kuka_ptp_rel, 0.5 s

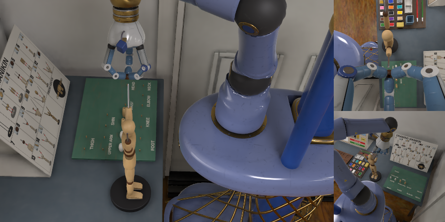R joints -80 29 -110 118 43 89 -9, 373 38 411, -2 34 -94, 84 -51 -20, 9, tips 0 -13 132, 10 6 132, -10 6 132. Torso joints 590. Base. Camera 315 808 1160, -4 -66 -75, -100 1 5

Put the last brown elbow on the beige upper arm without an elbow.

PTP_REL {A1 -0.51, A2 1.06, A3 1.00, A4 1.91, A5 0.83, A6 -1.78, A7 -0.16}
GRIP(0.0)
